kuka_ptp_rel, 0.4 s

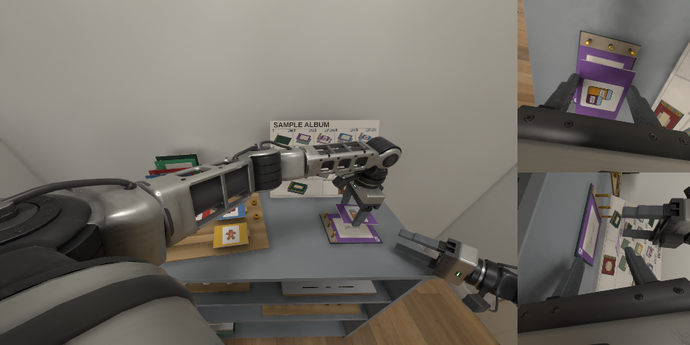R joints 74 27 -123 45 25 64 130, 564 -99 63, 14 97 -22, -19 25 95, 62. L joints 74 5 -73 51 68 -92 -8, 559 46 88, -1 1 -100, 78 62 0, 73. Torso joints 467. Base. Camera 109 52 504, 63 49 -60, 62 -79 0

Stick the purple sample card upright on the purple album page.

R: PTP_REL {A1 -0.10, A2 -0.03, A3 0.02, A4 -0.22, A5 0.02, A6 0.20, A7 0.01}
L: PTP_REL {A1 -0.63, A2 -1.21, A3 -0.20, A4 -2.35, A5 -0.46, A6 1.30, A7 -1.42}
L: GRIP(69.3)
